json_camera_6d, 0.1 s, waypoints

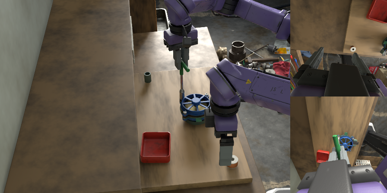R 116 -105 1360, 7 78 62, 94 -26 22, 14. L 196 125 1073, 7 78 62, 2 -62 79, 94. Base. Camera 982, -7 -78 -62
{"right": {"position": [0.116, -0.105, 1.360], "rotation": [-0.329, -0.567, 0.755, 0.942, -0.259, 0.215], "gripper": 0.014}, "left": {"position": [0.196, 0.125, 1.073], "rotation": [-0.997, 0.045, 0.059, 0.018, -0.618, 0.786], "gripper": 0.094}, "base": [0.000, 0.000, 0.000]}

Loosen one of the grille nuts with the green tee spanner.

{"right": {"position": [0.116, -0.106, 1.360], "rotation": [-0.324, -0.562, 0.761, 0.943, -0.253, 0.215], "gripper": 0.024}, "left": {"position": [0.195, 0.125, 1.073], "rotation": [-0.997, 0.048, 0.057, 0.015, -0.621, 0.783], "gripper": 0.094}, "base": [0.000, 0.000, 0.000]}
